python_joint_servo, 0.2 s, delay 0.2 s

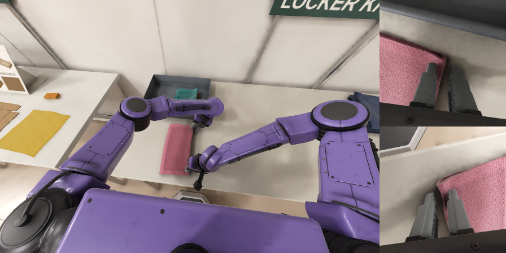R joints 98 23 53 130 -108 -44 129, 278 27 847, 0 40 -92, -1 92 40, 19. L joints 83 -1 70 62 -60 -111 -78, 523 28 847, -1 40 -92, 1 -92 -40, 21. Torso joints 779. Base. Head 7 57. Camera 120 8 1481, 54 7 -84, 12 -99 0
right.servo_j([1.706, 0.393, 0.933, 2.263, -1.886, -0.770, 2.249])
right.gripper.move(0.019)
left.servo_j([1.456, -0.020, 1.230, 1.076, -1.054, -1.944, -1.368])
left.gripper.move(0.021)
torso.move(0.779)
base.move(0.000, 0.000, 0.000)
head.move(0.121, 0.999)

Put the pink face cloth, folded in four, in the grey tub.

right.servo_j([1.830, 0.352, 0.937, 2.286, -1.668, -0.835, 2.175])
right.gripper.move(0.031)
left.servo_j([1.490, 0.047, 1.277, 1.165, -1.049, -1.877, -1.361])
left.gripper.move(0.030)
head.move(0.120, 0.999)
